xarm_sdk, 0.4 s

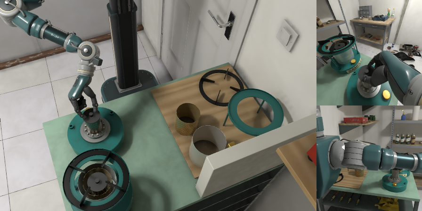R 555 -346 183, 62 16 -76, 28 -96 3, 18, tips 16 24 124, 15 71 126, 6 44 72, -10 41 64, -22 40 58. Base. Camera 1228 -383 1212, -50 23 -84, 38 92 3
arm.set_servo_cartesian([554.8, -345.5, 182.7, 177.6, -40.0, 17.9])
arm.set_gripper_position(163)
arm.move_thumb(15.6, 23.8, 124.0)
arm.move_index(15.4, 70.7, 125.6)
arm.move_middle(6.4, 43.7, 71.6)
arm.move_ring(-10.3, 41.0, 64.0)
arm.move_little(-21.9, 39.5, 58.0)
base.move(0.0, 0.0, 0.0)

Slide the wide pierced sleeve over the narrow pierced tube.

arm.set_servo_cartesian([552.6, -346.1, 210.1, 177.6, -40.0, 17.9])
arm.set_gripper_position(167)
arm.move_thumb(15.5, 22.9, 124.1)
arm.move_index(15.1, 69.8, 125.4)
arm.move_middle(6.4, 43.8, 73.6)
arm.move_ring(-10.3, 40.0, 65.8)
arm.move_little(-21.5, 39.4, 58.5)
base.move(0.0, 0.1, 0.0)
